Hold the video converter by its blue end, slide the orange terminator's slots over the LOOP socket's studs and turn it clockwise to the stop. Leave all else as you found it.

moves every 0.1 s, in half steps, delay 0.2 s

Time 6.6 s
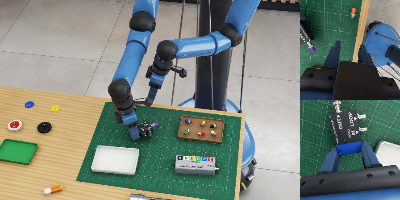C543 R473846577516598505532500405047e484774651 L492833614475597506524500597042e570793656

R402464534 L426524516
R403468532 L416528520500500503500
R415472530 L418528518500500503500
R442478520 L442518515
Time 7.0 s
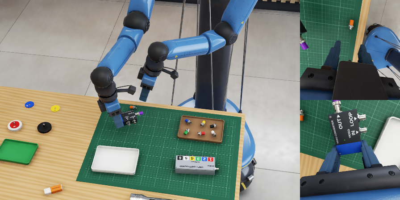C543 R456837583517598505531500405047e476776654 L482837617475597506524500597042e563789655

R466486511 L469508508
R486494505 L489504503
L497500500
hold
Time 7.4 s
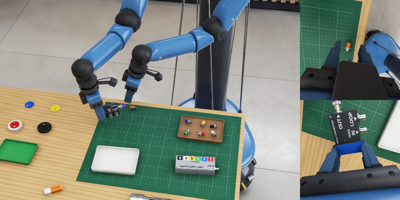C543 R442832588517598505532500405047e470774655 L468841620475597506524500597042e554783653

hold
R500498500
hold
hold
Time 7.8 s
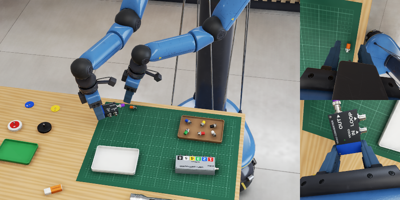C543 R442832588517598506532500405047e470774656 L468841620474596506524500597042e554783653

R501496501
hold
hold
hold
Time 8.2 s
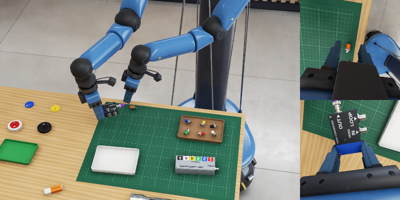C543 R442832588517598506532500405047e470774656 L468841620474596506524500597042e554783653

L500510500
L500522500500500500482
L500536500
L500546500499500499500
